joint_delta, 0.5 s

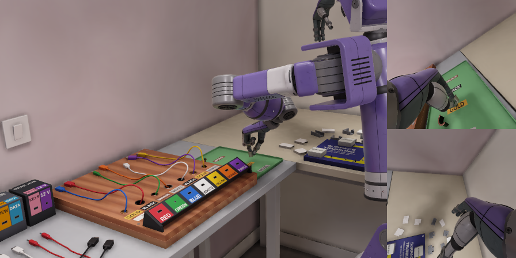R joints 135 27 -96 18 -90 106 -171, 562 -369 436, -44 18 -88, 83 -29 -47, 96, tips 15 -12 123, 21 106 124, 4 106 125, -13 107 122. L joints 96 27 -109 110 30 -92 120, 481 84 56, 11 5 -99, -89 -43 -13, 0, tips 15 -41 124, 16 -54 125, 7 -44 67, -10 -41 60. Torso joints 489. Base. Camera -763 1141 645, 80 -52 -29, -55 -83 -5

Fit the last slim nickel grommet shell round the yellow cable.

R500502500506500500503500t500500500 L605699549629619519398500t501495499i501505498m500500500r500500500 B500500500
